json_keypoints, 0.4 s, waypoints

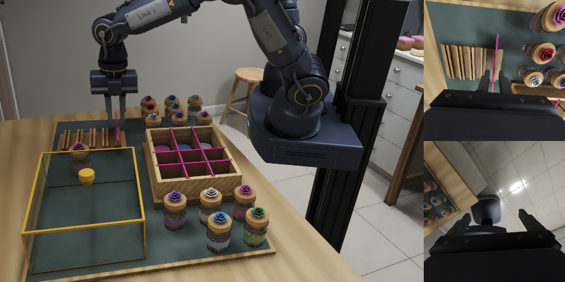R 414 -165 1124, 0 0 -100, 0 -100 0, 110. L 538 275 942, 0 0 -100, -95 -30 0, 20. Base. Camera 266 1158 1384, 2 -87 -48, -100 -6 7
{"right": {"points": [414.4, -164.5, 1243.7, 414.2, -99.5, 1123.7, 414.1, -229.5, 1123.7]}, "left": {"points": [538.1, 275.0, 1061.8, 518.7, 268.8, 941.9, 556.8, 281.0, 941.7]}, "base": [0.0, 0.0, 0.000]}

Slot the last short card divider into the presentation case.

{"right": {"points": [414.1, -164.5, 1243.8, 414.1, -99.4, 1123.8, 414.0, -229.4, 1123.8]}, "left": {"points": [537.0, 276.7, 1044.6, 517.6, 270.6, 924.6, 555.6, 282.7, 924.5]}, "base": [0.0, -0.1, 0.000]}
